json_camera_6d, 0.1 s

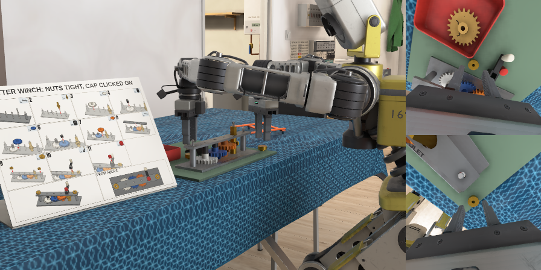R 191 1 1658, 1 98 19, -40 -17 90, 41. L -39 11 1547, 0 98 18, 37 -17 91, 41. Base. Camera 367, 0 -98 -19
{"right": {"position": [0.191, 0.001, 1.658], "rotation": [-0.918, 0.082, -0.388, -0.397, -0.167, 0.903], "gripper": 0.041}, "left": {"position": [-0.039, 0.011, 1.547], "rotation": [-0.929, -0.065, 0.363, 0.369, -0.168, 0.914], "gripper": 0.041}, "base": [0.000, 0.000, 0.000]}

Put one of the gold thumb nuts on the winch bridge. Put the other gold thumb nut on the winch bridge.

{"right": {"position": [0.191, 0.014, 1.660], "rotation": [-0.918, 0.082, -0.388, -0.397, -0.167, 0.903], "gripper": 0.041}, "left": {"position": [-0.039, 0.027, 1.550], "rotation": [-0.929, -0.065, 0.364, 0.369, -0.168, 0.914], "gripper": 0.041}, "base": [0.000, 0.000, 0.000]}
